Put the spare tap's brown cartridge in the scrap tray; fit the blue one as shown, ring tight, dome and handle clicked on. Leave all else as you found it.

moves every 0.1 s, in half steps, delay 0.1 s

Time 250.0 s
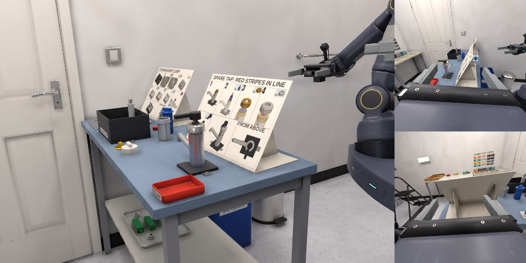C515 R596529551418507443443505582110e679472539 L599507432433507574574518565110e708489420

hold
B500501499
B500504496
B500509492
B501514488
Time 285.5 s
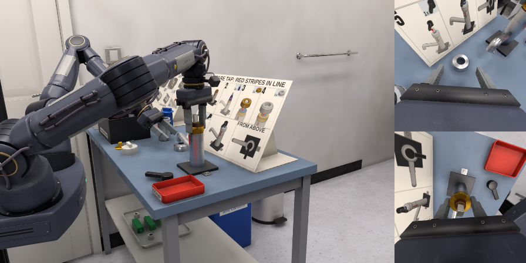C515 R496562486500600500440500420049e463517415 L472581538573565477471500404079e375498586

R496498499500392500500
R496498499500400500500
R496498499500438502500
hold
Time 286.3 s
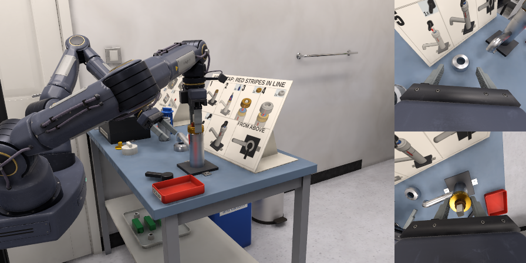C515 R496562486500600500525500403050e464518416 L472581538573565477471500404079e375498586

hold
R500500498500502500500
R500500498500530500500
R498500498500574500500
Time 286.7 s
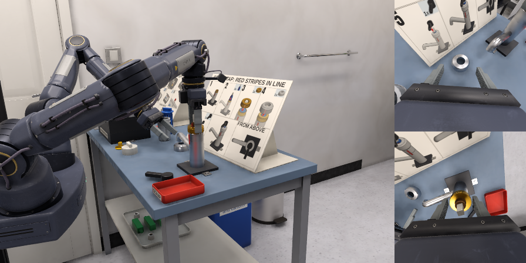C515 R495562486500600500522500402059e464518416 L471581538573565477471500404079e375498586

R498498498500602500500e494486501
R498498498500608500500
R498498498500610500500
R498498498500612500500e493484504
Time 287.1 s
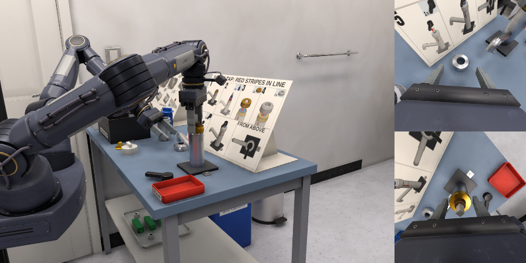C515 R495562486500600500460500409059e462515416 L471581538573565477471500404079e376498586

R498498498500612500500
R500500498500610500500
R498498500500610500500e491484506
R498498498500610500500
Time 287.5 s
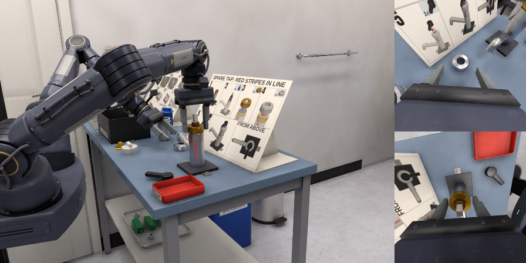C515 R495562486500600500402500478059e459509416 L471581538573565477471500404079e376498586

R498498498500610500500
R498498498500610500500e489482508
R498498500500612500500
R500500498500612500500
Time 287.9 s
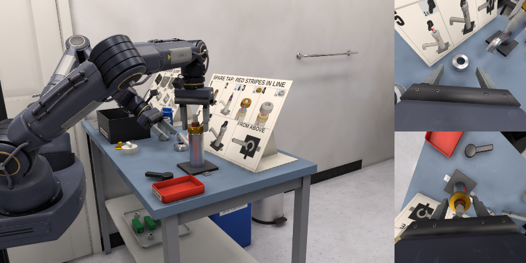C515 R495562486500600500412500548059e457506417 L471581538573565477471500404079e376498586

R500498498500608500500e489484508
R498498498500610500500
R498498498500610500500
R498498498500612500500e489484508
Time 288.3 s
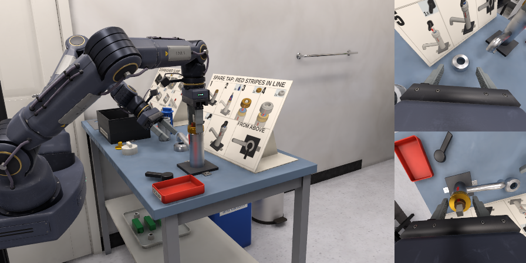C515 R495562486500600500476500597059e454502419 L471581538573565477471500404079e376498586

R498498498500608500500
R498498498500610500500
R498498498500610500500e488486511
R498498498500608500500
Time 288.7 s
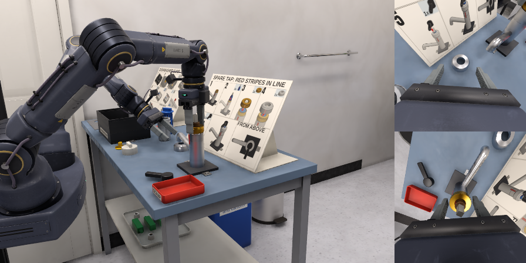C515 R495562486500600500557500582059e451497422 L471581538573565477471500404079e376498587

R500498498500610498500
R498498498500610498500e486486513
R498500498500580500500
R500500498500536500500
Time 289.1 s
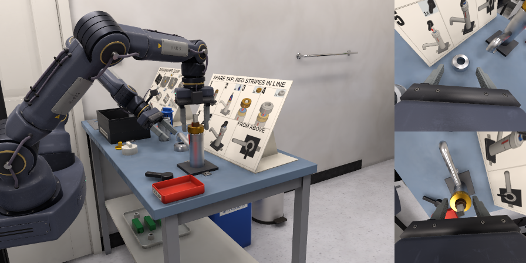C515 R495562486500600500599500514059e448494424 L471581538573565477471500404079e376498586

R500498498
hold
R498498498500498500460
R498498498500498500460
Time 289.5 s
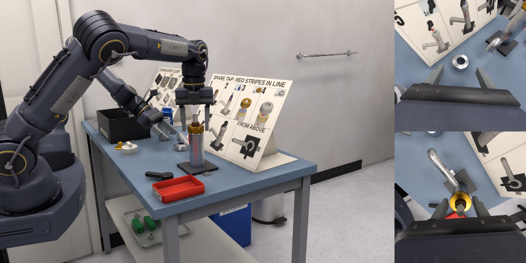C515 R495562486500600500600500498059e448494425 L471581538573565477471500404079e376498586

R498498498502500500460
hold
R498498498500500500460
R496498499500500500490
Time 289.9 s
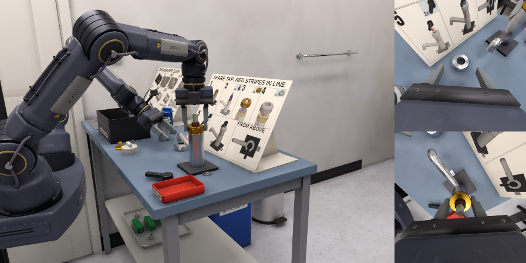C515 R496562486500600500600500498050e448494424 L472581538573565477471500404079e376498586

R496498499500500500490
R496498499500470500490
R496498499500426500500
R496498499500398500500e518518490
R496498499500390500500
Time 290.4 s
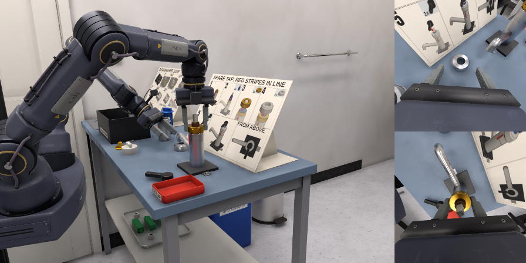C515 R496562486500600500597500524050e448494424 L472581538573565477471500404079e376498586

R496498499500390500500
R496498499500390500500e518522490
R496498499500388500500
R496498499500388502500
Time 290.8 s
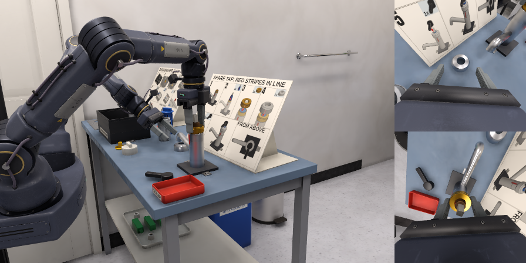C515 R495562486500600500549500587050e452498421 L471581538573565477471500404079e375498586

R496498499500386502500
R496498499500386500500e519524492
R496498499500386500500
R496498499500386500500
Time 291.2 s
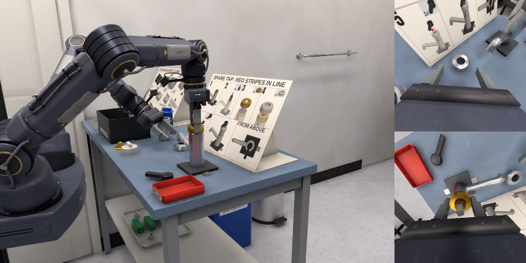C515 R495562486500600500459500591050e455503418 L471581538573565477471500404079e375498586

R496498499500390500500e517524494
R496498499500388500500
R496498499500390500500
R496498499500388500500e516524499
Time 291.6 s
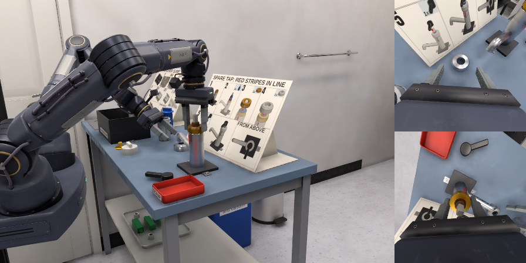C515 R496562486500600500409500542050e458506417 L472581538573565477471500404079e375498586

R496498499500386500500
R496498499500386500500
R496498499500388500500e515524501
R496498499500388500500
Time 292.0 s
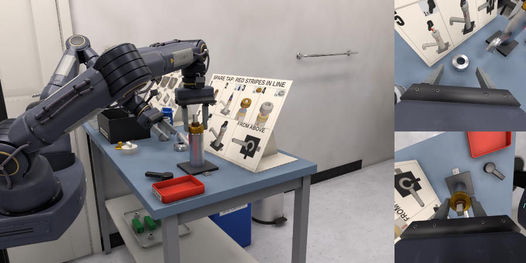C515 R496562486500600500412500452050e461512416 L471581538573565477471500404079e375498586

R496498499500386500500
R496498499500388500500e513522502
R496498499500388500500
R496498499500386502500
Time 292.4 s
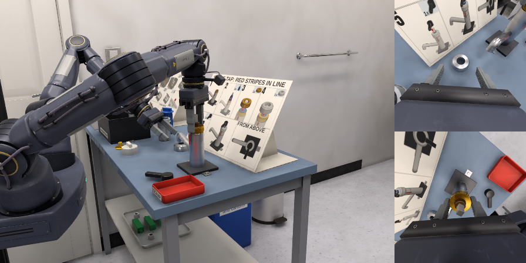C515 R496562486500600500466500406050e462515416 L471581538573565477471500404079e375498586

R496498499500414502500e509518504
R496498499500460500500
R496498499500490500500
hold
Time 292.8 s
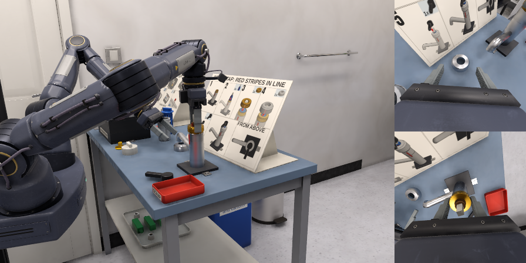C515 R496562486500600500524500403050e464518416 L472581538573565477471500404079e375498586

R498498498500500500500
hold
hold
hold
hold
R498498498500500500510
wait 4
